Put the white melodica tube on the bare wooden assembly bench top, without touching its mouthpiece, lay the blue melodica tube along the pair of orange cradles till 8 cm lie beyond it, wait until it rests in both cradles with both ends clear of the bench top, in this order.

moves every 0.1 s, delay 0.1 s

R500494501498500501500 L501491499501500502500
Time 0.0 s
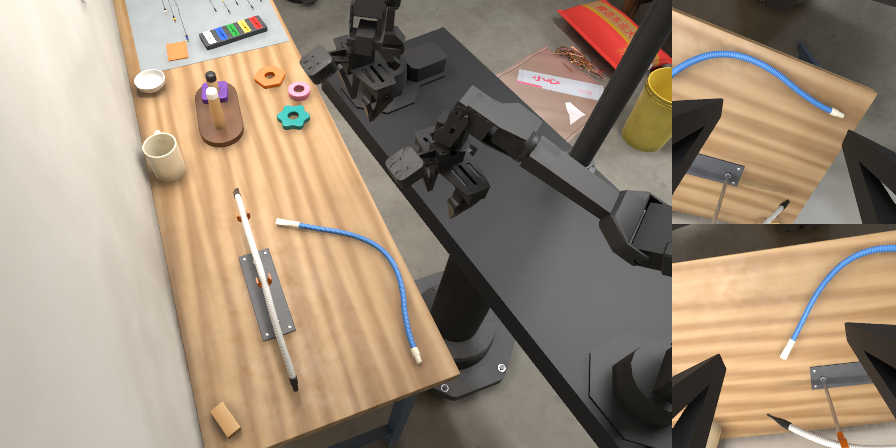C556 R509668430500600501547501412066 L544678381501600499547499412066

R498494498498498502500
R495496495498495503500 L502492498501501502500
R490498488498490506500 L503492497501502503500
R485500481497485508500 L505492495501504504500
R481501475497481511500 L508489493502505505500
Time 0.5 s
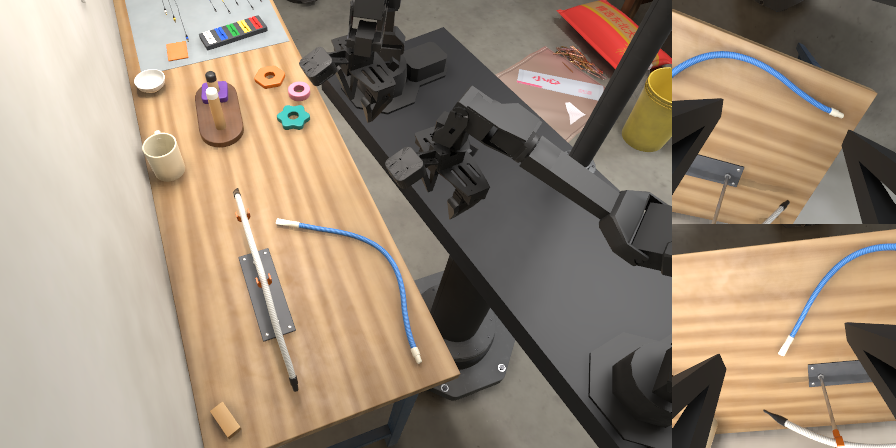C556 R508668429498600502551502414066 L544678381502600499546498411066

R479502472497479512500 L510484491502507507500
R477503471497479513500 L512484490502508508500
R477503471496479513500 L513485489502510508500
R476503470496479513500 L515487488501511509500
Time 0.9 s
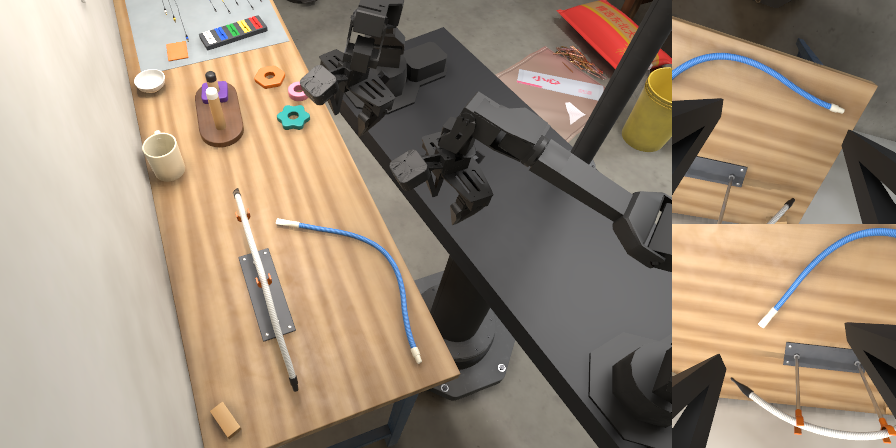C556 R502671422487599499569508428066 L546679379499600498540499408066

R475502469496478513500 L517487486501512509500
R475502469497478513500 L518488485501513509500
R475501469496478513500 L518488485501513510500
R475501470496479513500 L518488484501514510500
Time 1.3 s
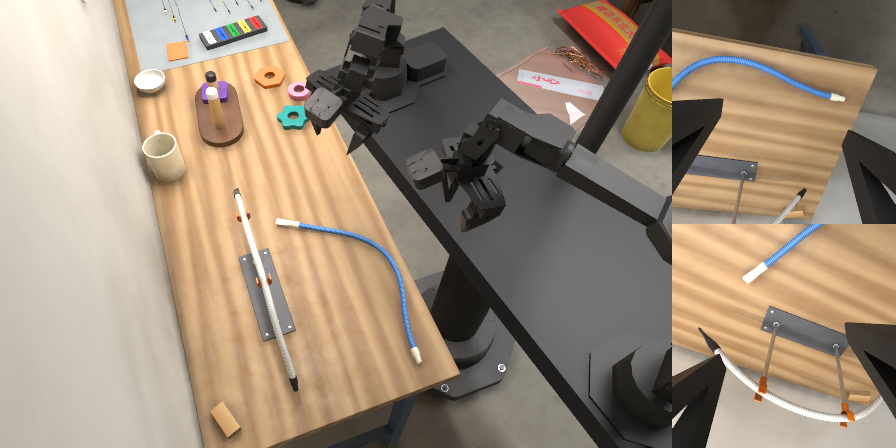C556 R495674412475597493583517447066 L550679375493600498527500404066

R474500471496479513500 L518489484501514510500
R474500471496479513500 L519489484501515510500
R474499471496479514500 L519489484501514510500
R473499470496479514500 L519489484501514510500
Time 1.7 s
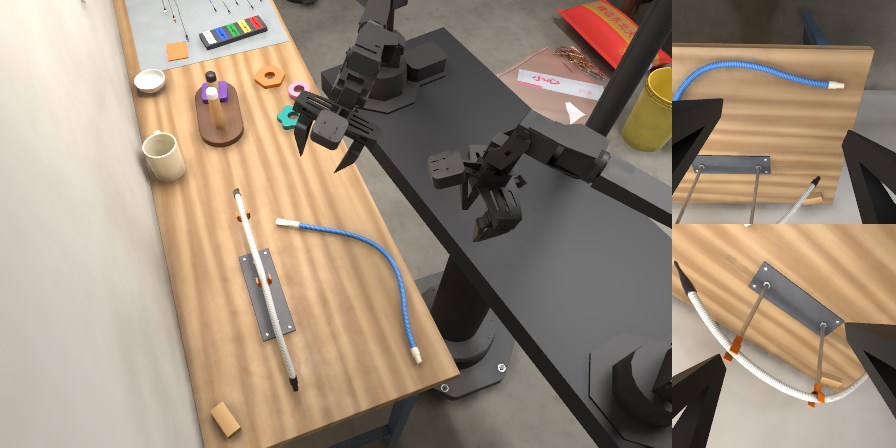C556 R488677403466593484591528470066 L556678370485599499512501401066

R473499470496479513500 L519490485501514509500
R473499469496478513500 L518491485501513509500
R473499469496479513500 L516491486501512508500
R473499468496479513500 L514491488501511508500
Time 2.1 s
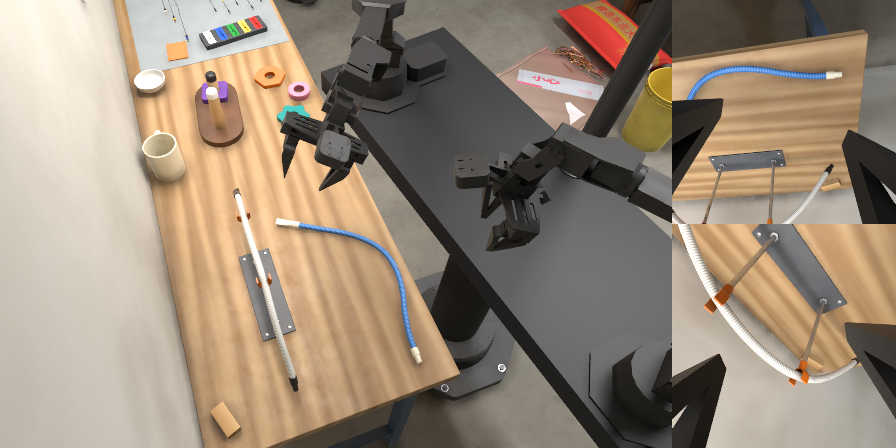C556 R480680394459587473591540493066 L562678365478598502496501400066

R474499468495479513500 L512491489501510507500
R476498469495479513500 L511492491501508506500
R477497472495480512500 L509492492501507506500
R481496476496483510500 L507493494501505505500
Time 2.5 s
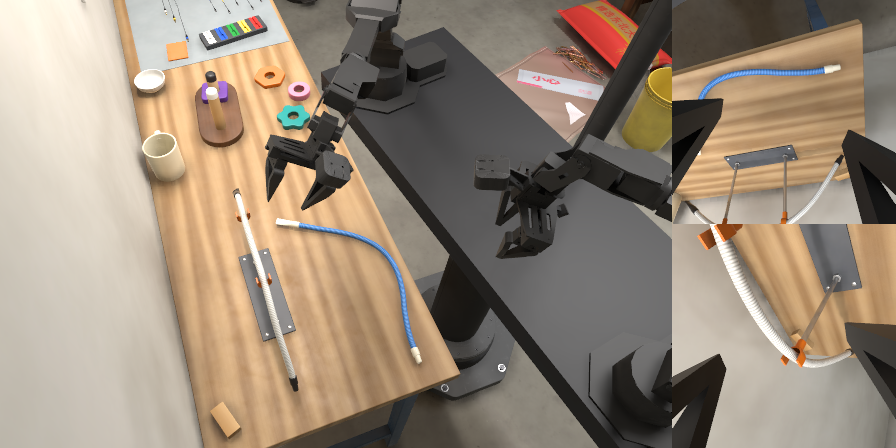C556 R473683384456581461584552514066 L566677362474596504484500401066

R484494481496487508500 L505493495501504505500
R489492487496492506500
R493490492
hold
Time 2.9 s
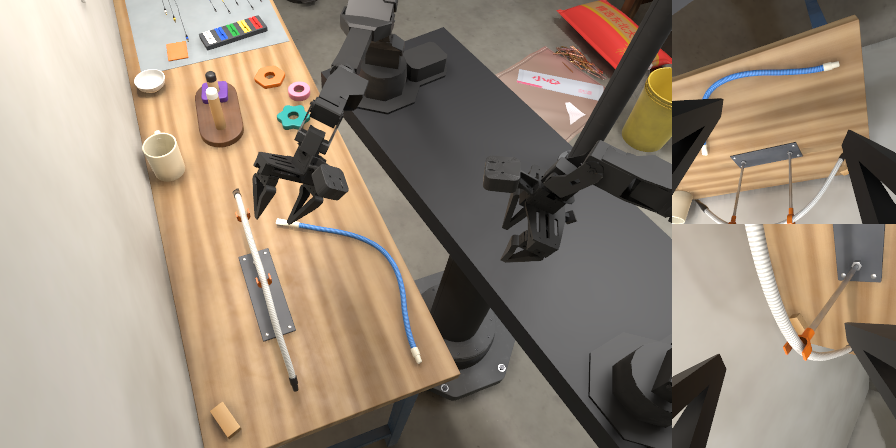C556 R468685378457577453576559527066 L567677360471596505480499402066

R498489497497499501500
hold
R498488498497500501475
R495491496497500502500
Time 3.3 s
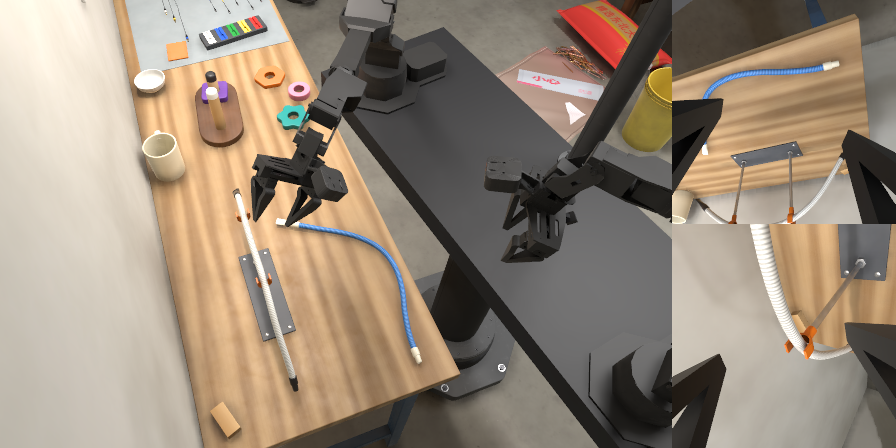C556 R468686377457576452575560528066 L567677360471596505479499402066

R492495493496500504500
R486503489496501507500
R480509485495501509500
R478515484496501510500
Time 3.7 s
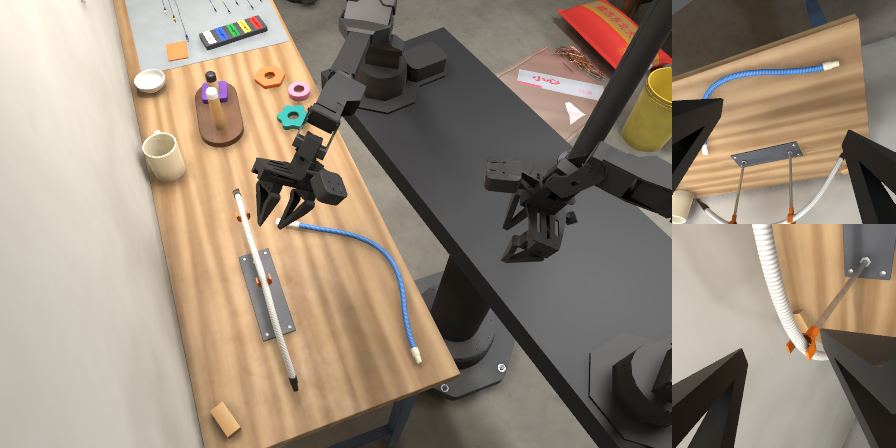C556 R466687376455575451573562528041 L567677360471596505479499402066

R478516484496501510500
R480513487497501509500
R484508489497501507500
R488501491496501506500
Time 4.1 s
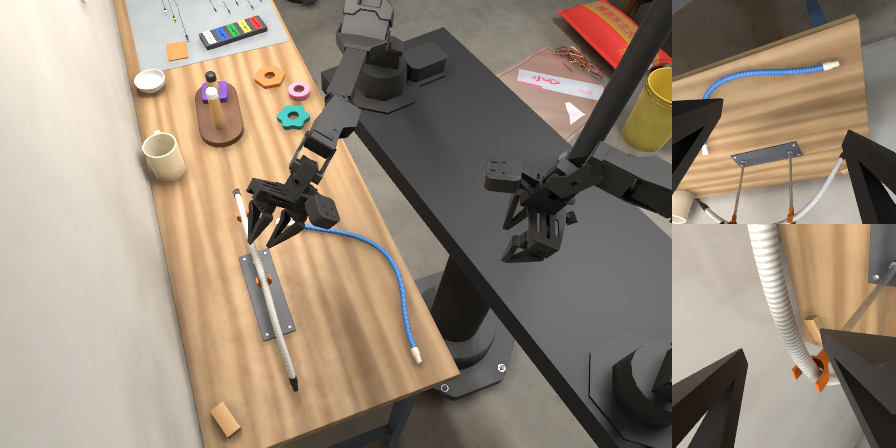C556 R460695371448569450568569526041 L567677360471596505479499402066

R492493494496501504468
R495489496
hold
hold
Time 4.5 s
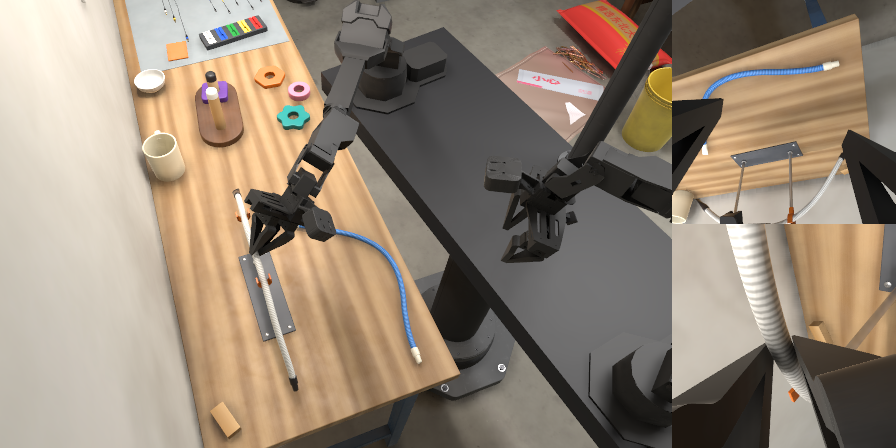C556 R458699369445567450565572525010 L567677360471596505479499402066

hold
R498487498497500501497
hold
hold
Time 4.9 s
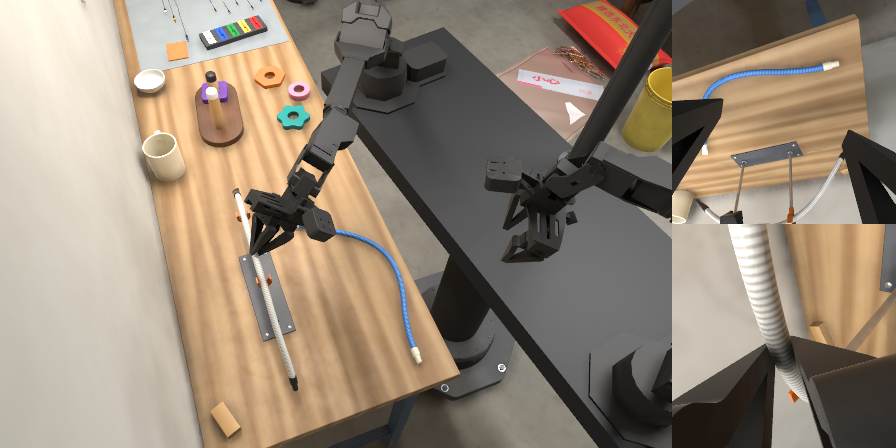C556 R458699369445567450565572525010 L567677360471596505479499402066

hold
hold
hold
hold
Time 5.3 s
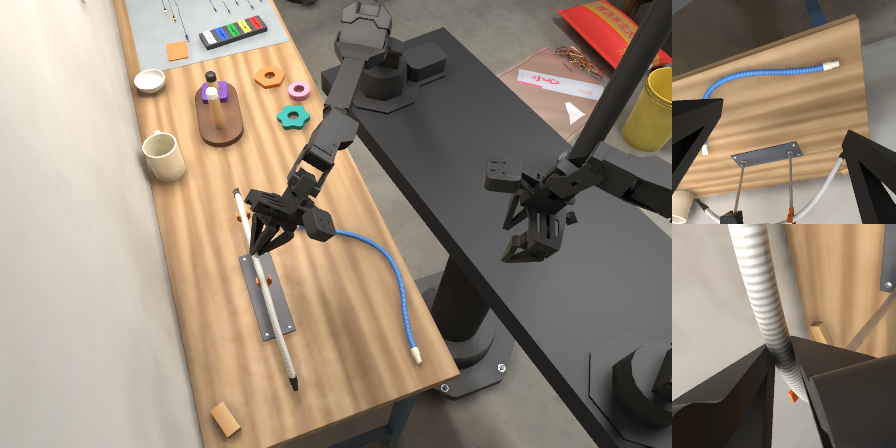C556 R458699369445567450565572525010 L567677360471596505479499402066

R498476498
R499465498
R500451500498500501500
R503444502498499500500
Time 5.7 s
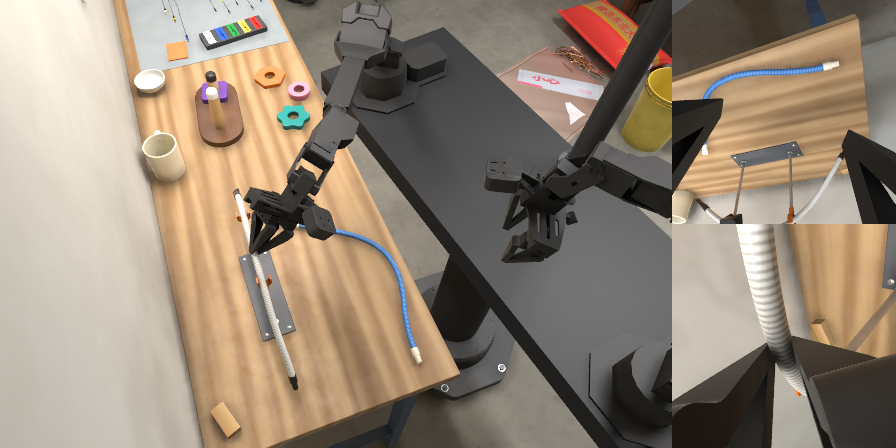C556 R458696369445567450565572525010 L567677360471596505479499402066

R509446505499499499500
R516454508499499498500
R525465514499498497500
R532469519498497496500
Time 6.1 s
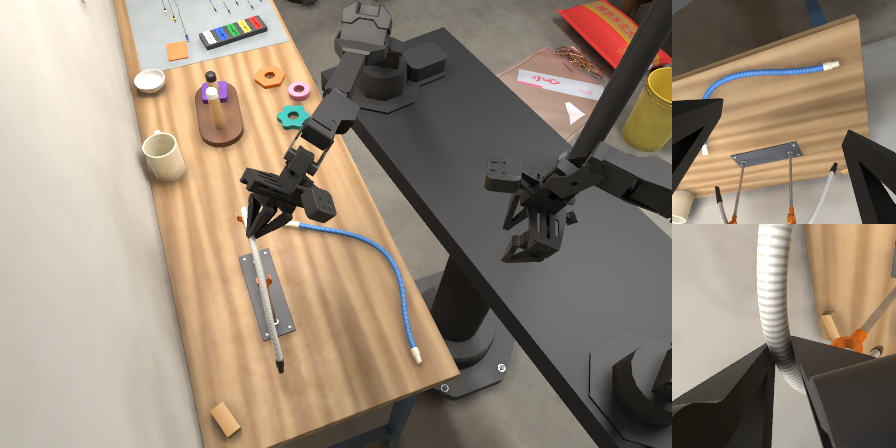C556 R459686371446569452566570527010 L567677360471596505479499402066

R531467522497496496500
R524470522497495495500
R516474523499493493500
R511477527501490491500
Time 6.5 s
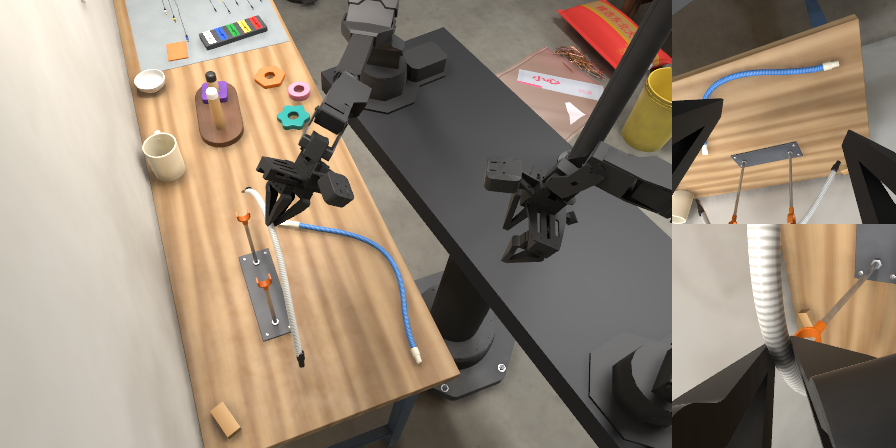C556 R468684376452574452569565532010 L567677360471596505479499402066

R508478533502488488500
R506479538503487486500
R505483535502488486500
R505488529502489488500
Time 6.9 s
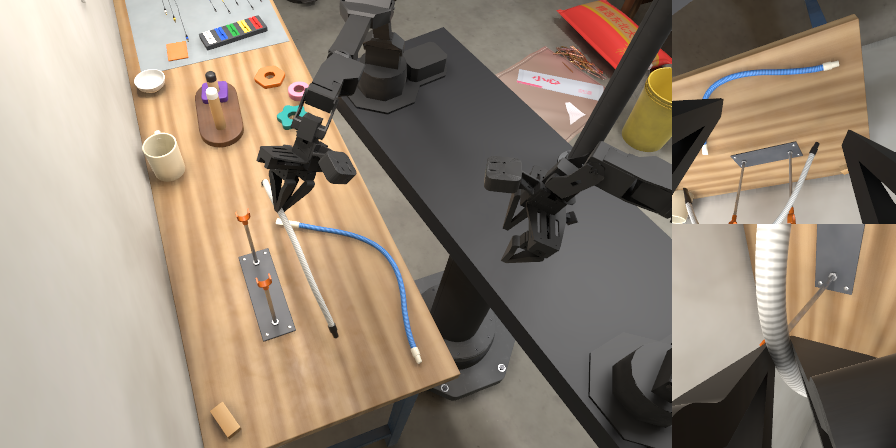C556 R471684384469582452571554546010 L567677360471596505479499402066

R506497523501492490500
R508506518500493493500
R508521514499494494500
R506534510499494494500
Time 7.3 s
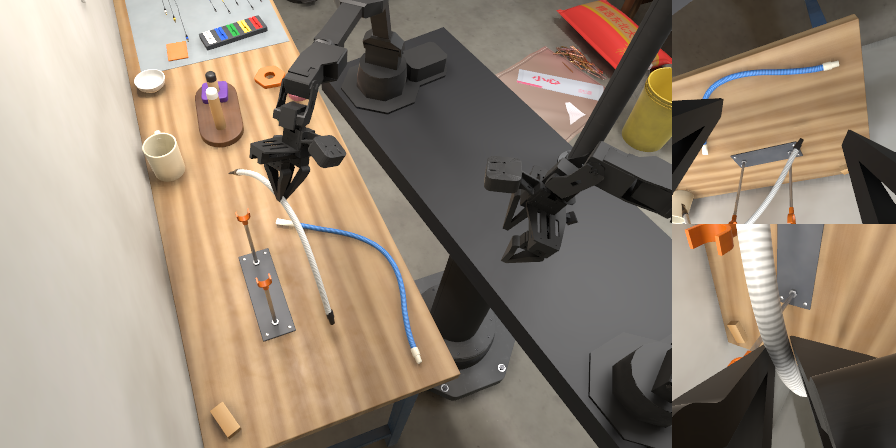C556 R472689392485588455571541557010 L567677360471596505479499402066

R502545508499494494500
R497552507499495494500
R493562507500495494500
R491569508501496494500
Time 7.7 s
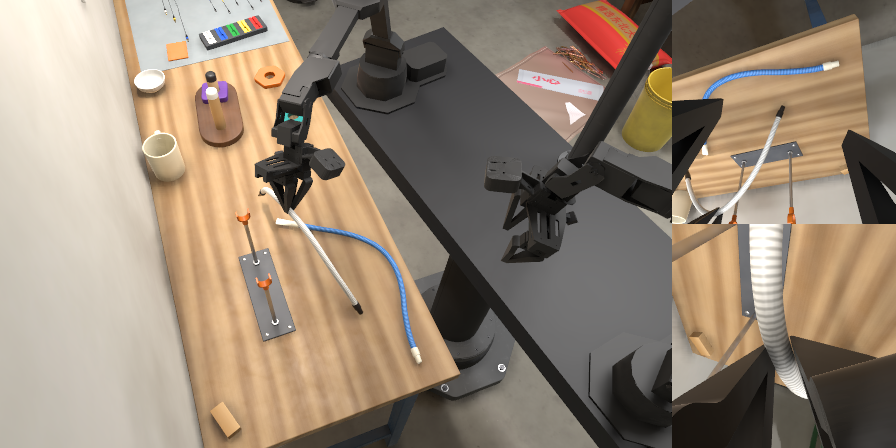C556 R474704396494590456569535563010 L567677360471596505479499402066

R490570509501496494500
R490567509501497494500
R490558507501497495500
R491548506501498496500
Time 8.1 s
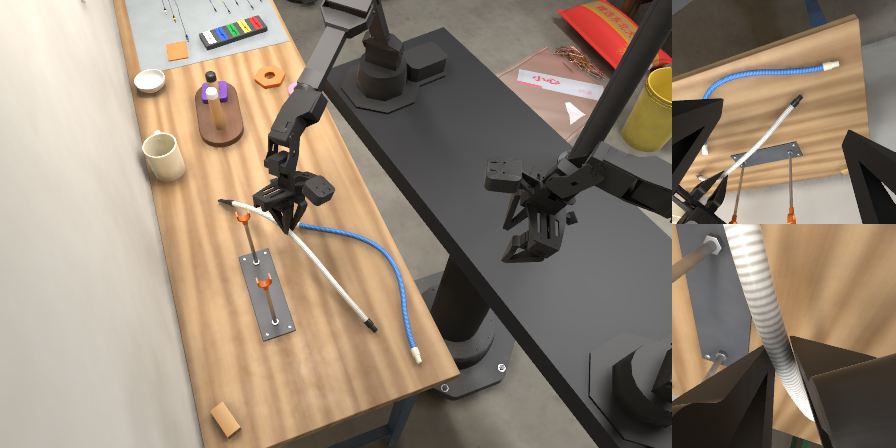C556 R472728399503591459567529568010 L567677360471596505479499402066

R493535504500498497500
R495526502
R496514501499500498500
hold
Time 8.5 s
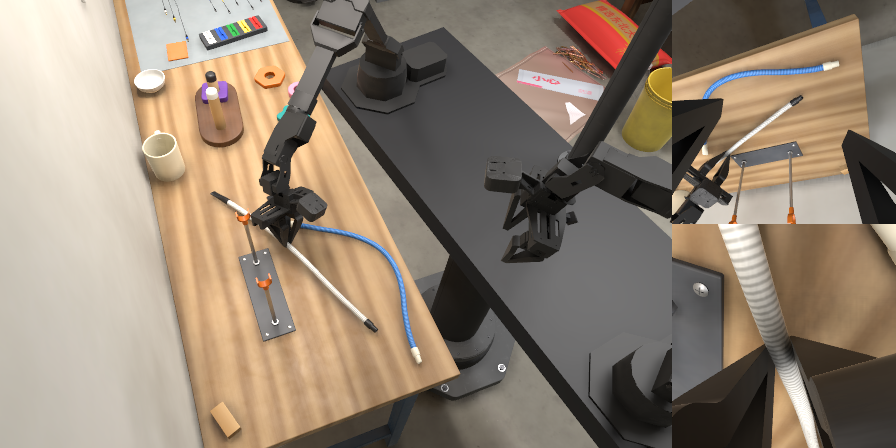C556 R469742401508592461566525571010 L567677360471596505479499402066

R498499499
hold
R498496498499500501517
R498495498
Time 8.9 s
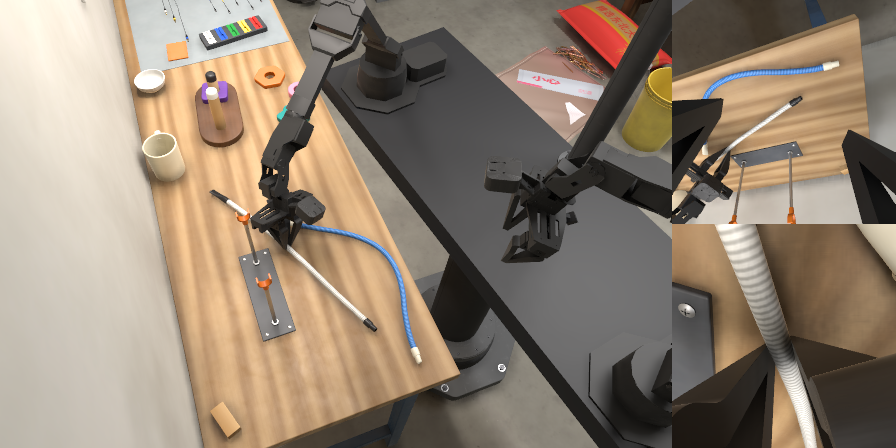C556 R469745401509592461566524571010 L567677360471596505479499402066

R498493498
hold
hold
hold
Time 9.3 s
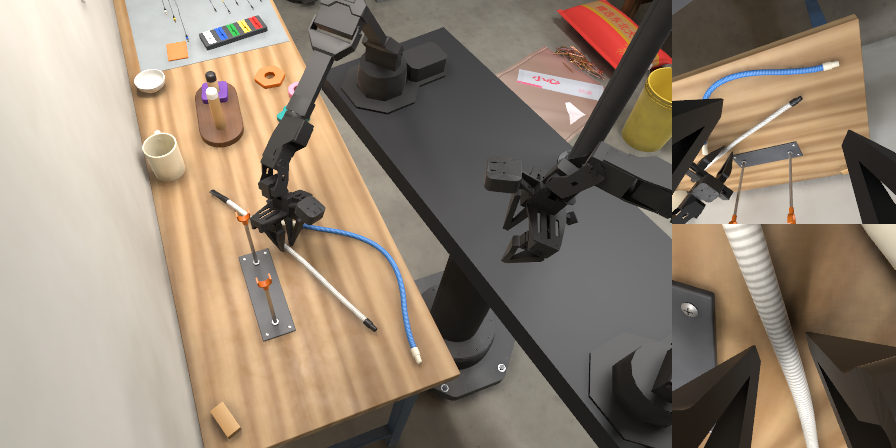C556 R469745401509591461566524571027 L568677360471596505479499402066

hold
R499484499499500500500
R500473499498500500517
R503457498
R508443496497501501500
R514438493496501501500
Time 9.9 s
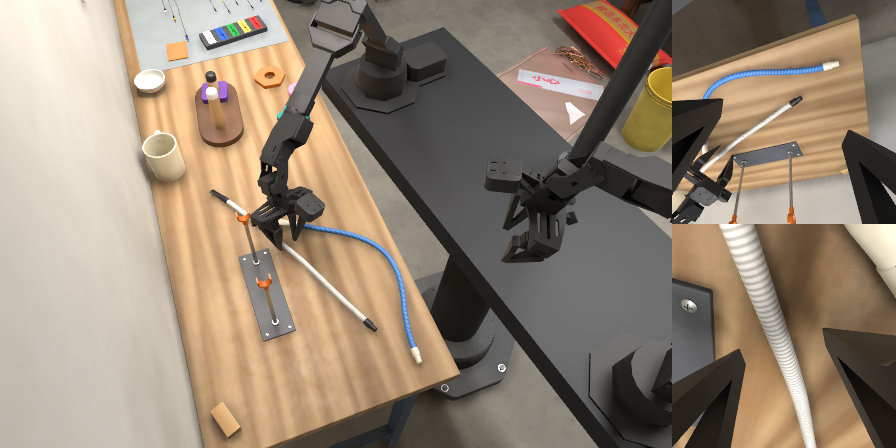C556 R470742402511592462567521571044 L568677360471596505479499402066

R523442492497501501500
R535455493499501499500
R546466496502503496500
R558475499504503495500
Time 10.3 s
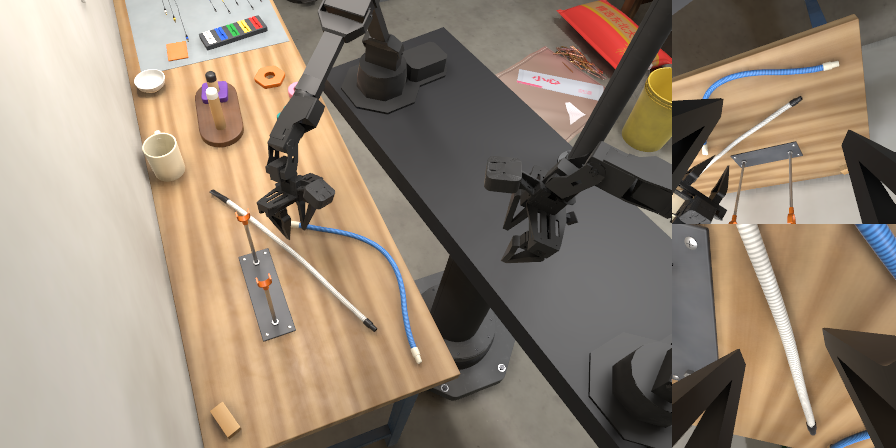C556 R477730401511592463570519569044 L568677360471596505479499402066

R565480500506503494500
R570483500506502494500
R571484500505502494500
R568485500504503495500
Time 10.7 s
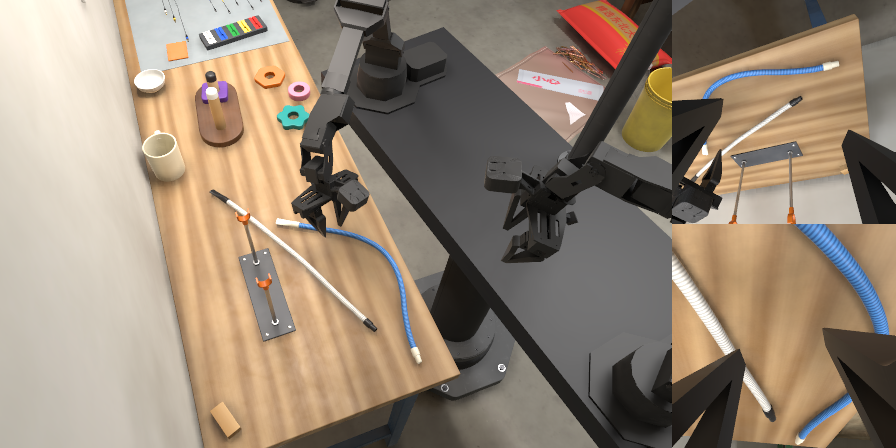C556 R498729402518594471574507567044 L568677360471596505479499402066

R561485501504503495500
R549486500503502496500
R535486500501501497500
R520485499
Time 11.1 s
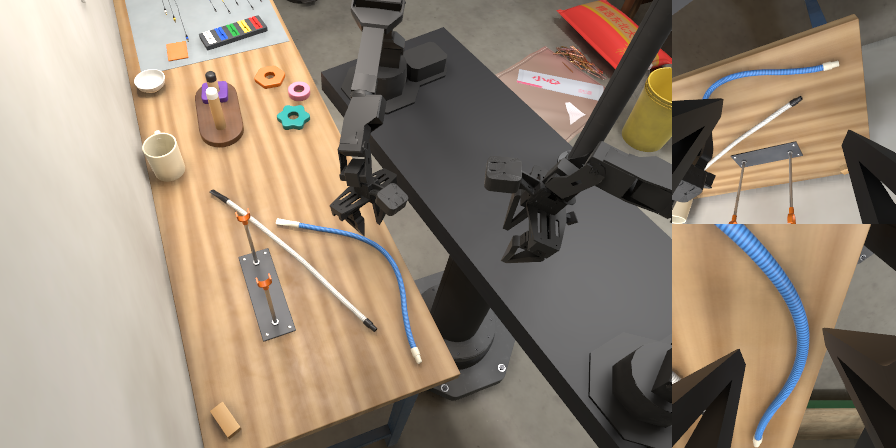C556 R517729403523595478576497565044 L568677360471596505479499402066

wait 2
R501483497
R501485496
R502491494
R503500491
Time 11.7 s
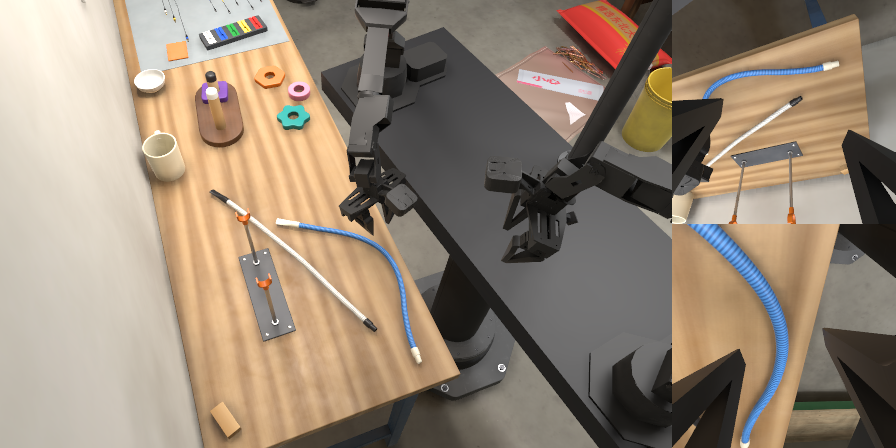C556 R520730404524595479576495565044 L568677360471596505479499402066

R505513487497500501500
R506526485
R507530484
R506525484
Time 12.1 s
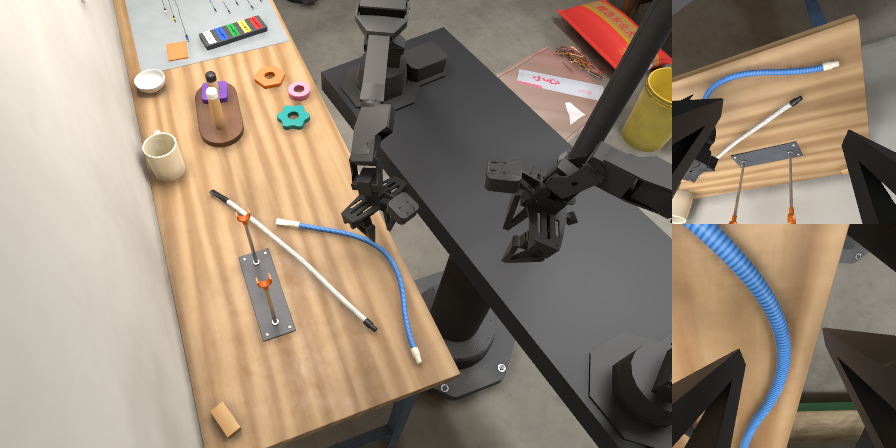C556 R522736402523595479576496564044 L568677360471596505479499402066

R505519485
R505513486
R503506488
hold
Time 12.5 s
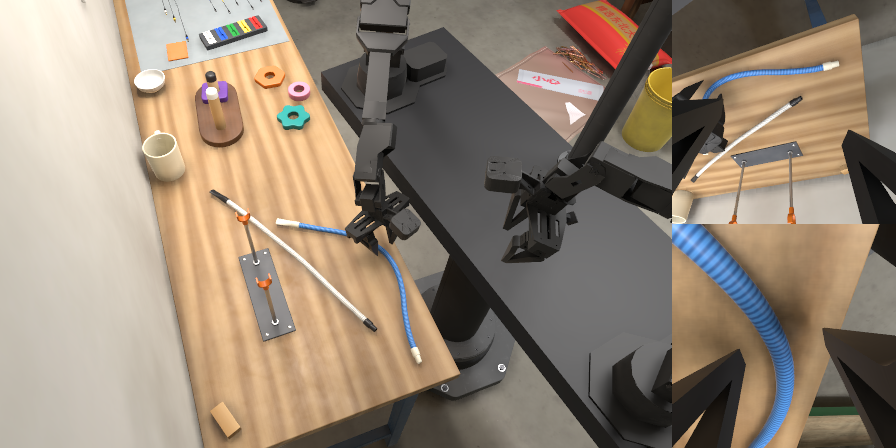C556 R523744399523595479576496564044 L568677360471596505479499402066

R501495492
R500493493498500500475
hold
hold
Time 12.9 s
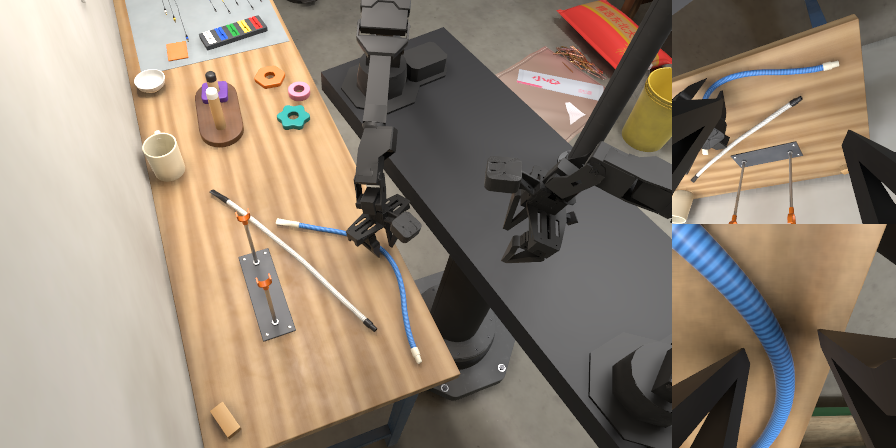C556 R523745398523595479576496564023 L568677360471596505479499402066

hold
R500493494498500500490
hold
hold
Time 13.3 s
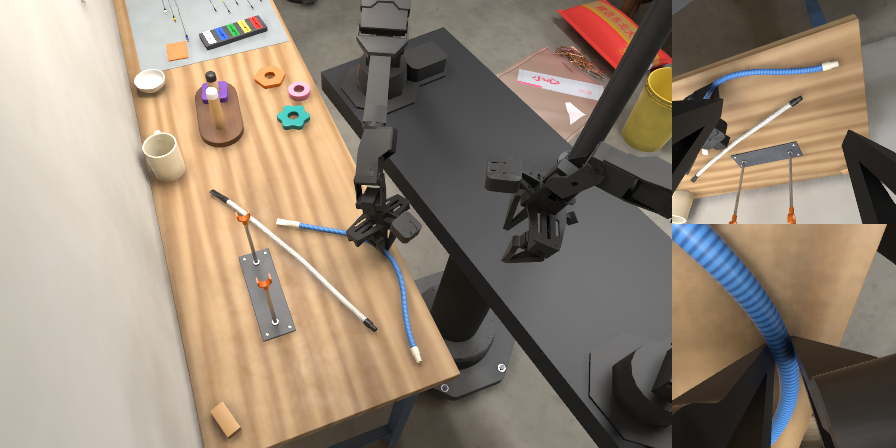C556 R523745398523595479576496565011 L568677360471596505479499402066

hold
R498483494497501502497
R496471494496502504500
R493452493494503507500
R490432493491504510500
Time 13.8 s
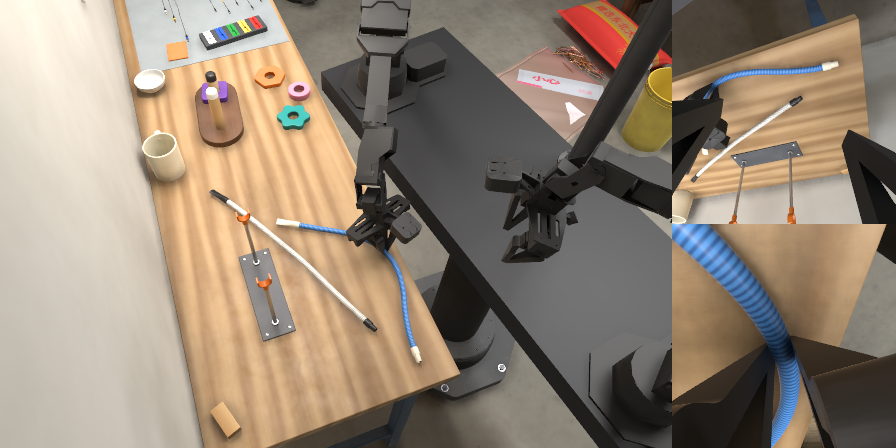C556 R523745399522595479577496564010 L568677360471596505479499402066

R490417491489504513500
R492411492489504514500
R493409492490504515500
R492406492489504515500
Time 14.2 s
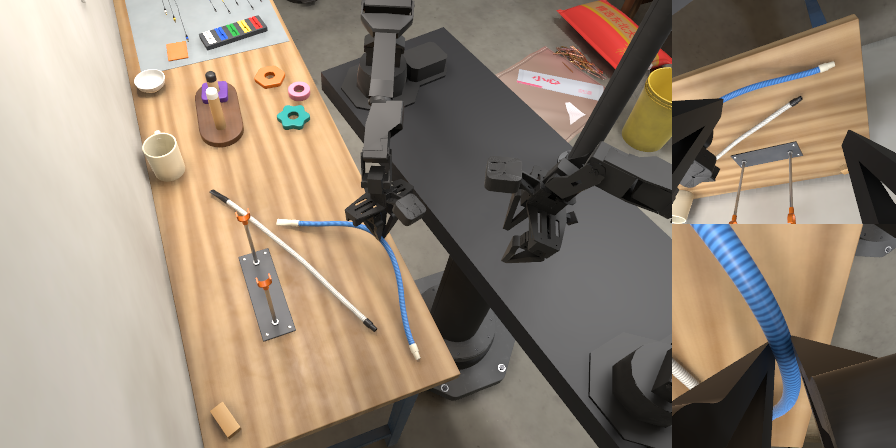C556 R520728398510596473580508559010 L568677360471596505479499402066

R487405492489505515500
R482406491488506516500
R475409490487507517500
R467413488487507519500
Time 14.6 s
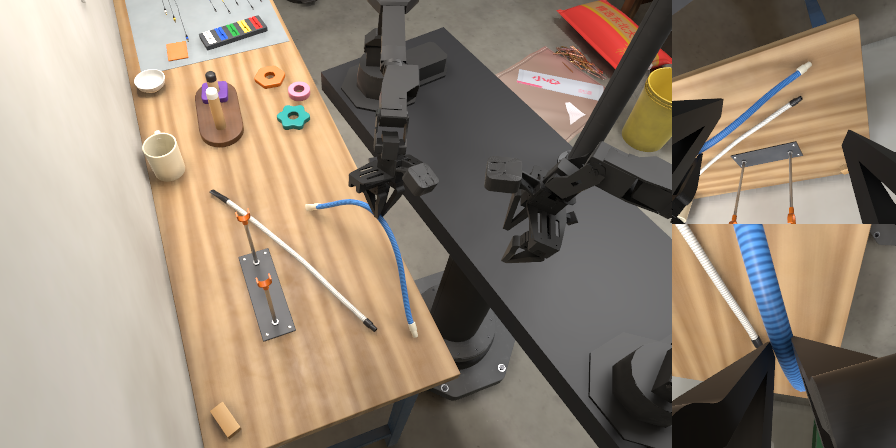C556 R517705396493594467581525554010 L568677360471596505479499402066

R458420486487507518500
R448430484487506516500
R438445482488507514500
R429463480490507513500
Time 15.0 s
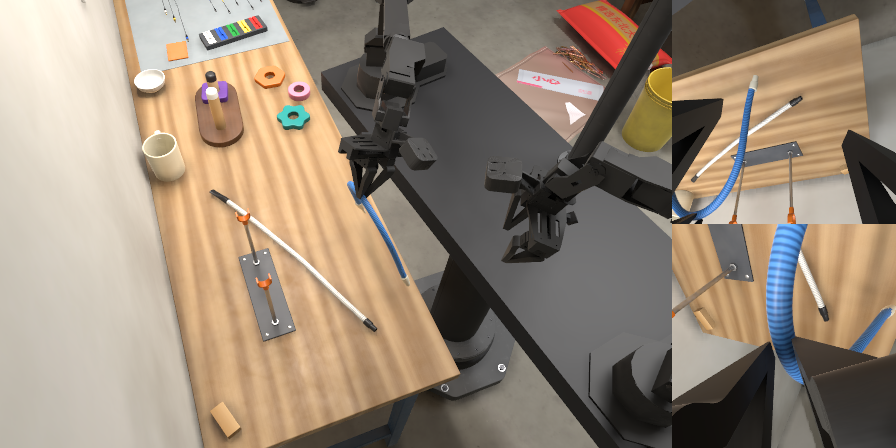C556 R506684391474587458578545545010 L568677360471596505479499402066

R429480478492507512500
R434487477492505511500
R442489478492504510500
R450490481492504509500
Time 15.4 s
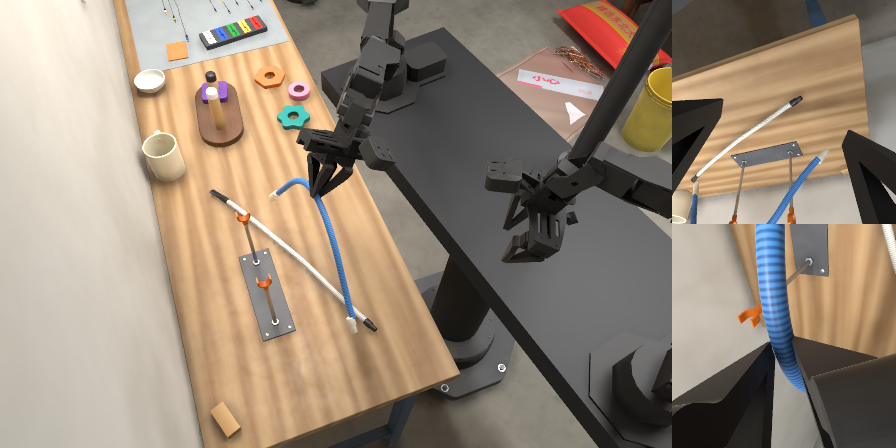C556 R485678385461580454574557535010 L568677360471596505479499402066

R456489483493503508500
R460488485494503508500
R462487486494502507500
R463487487
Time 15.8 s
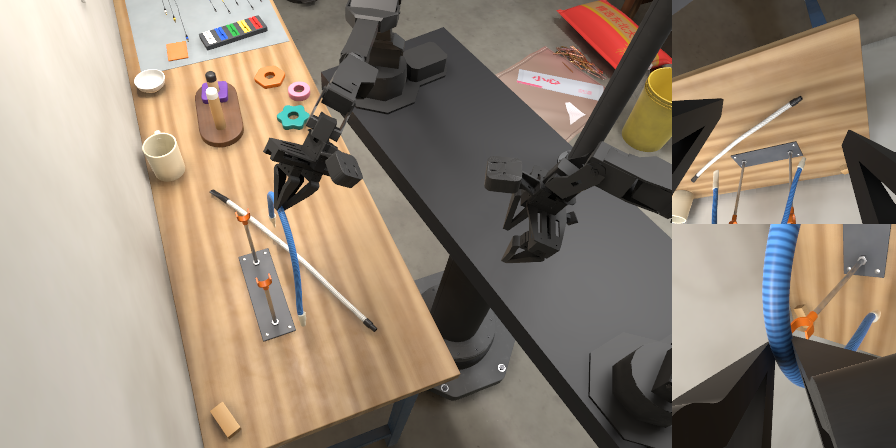C556 R470679379453574452570564530010 L568677360471596505479499402066

R467487489495501504500
R474487492496501503500
R484488496
hold
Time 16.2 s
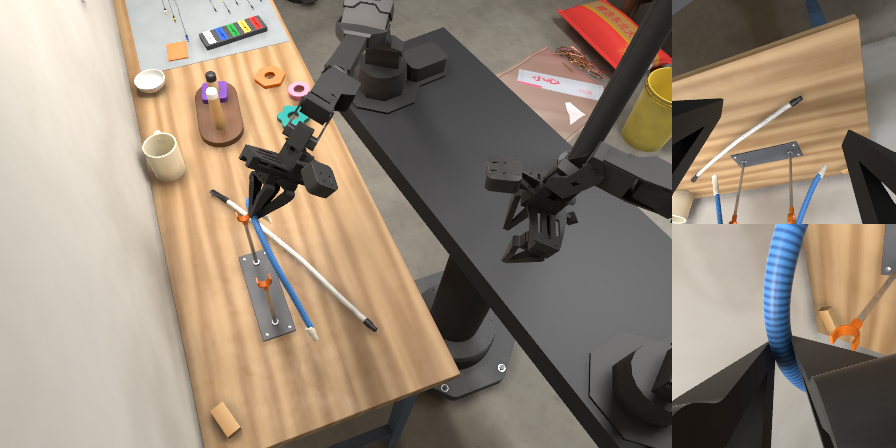C556 R460678375449571451568568527010 L568677360471596505479499402066

hold
hold
R499488500
hold
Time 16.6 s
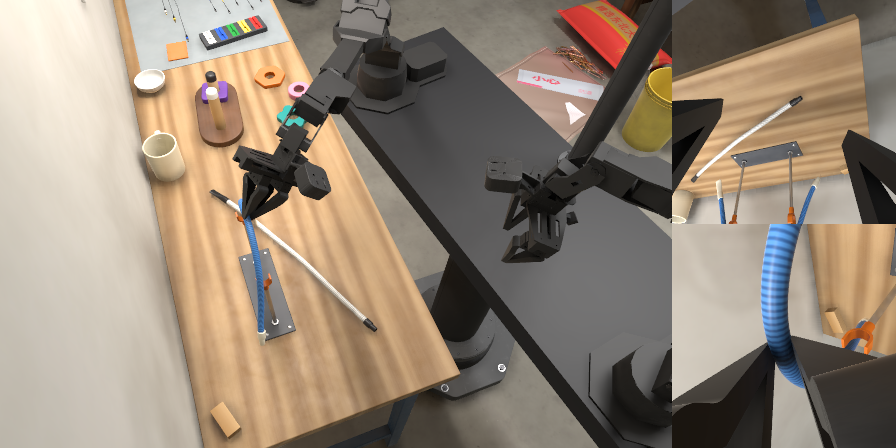C556 R458678375449570451568568527010 L568677360471596505479499402066

hold
hold
hold
hold
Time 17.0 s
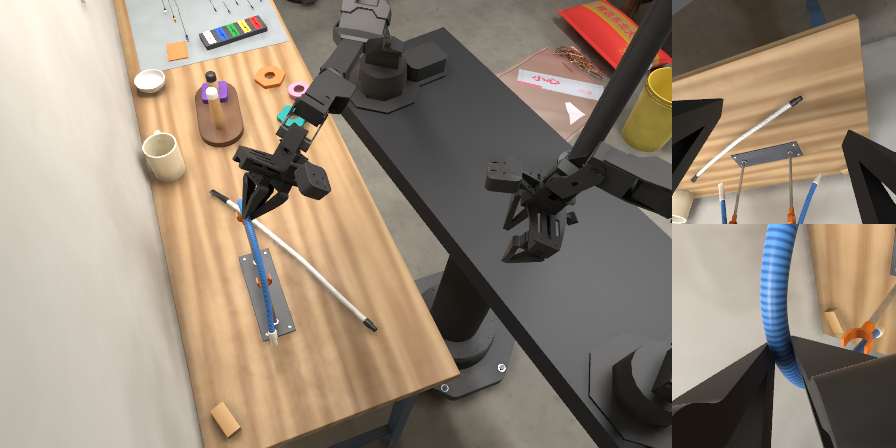C556 R458678375449570450568568527010 L568677360471596505479499402066

hold
hold
hold
hold
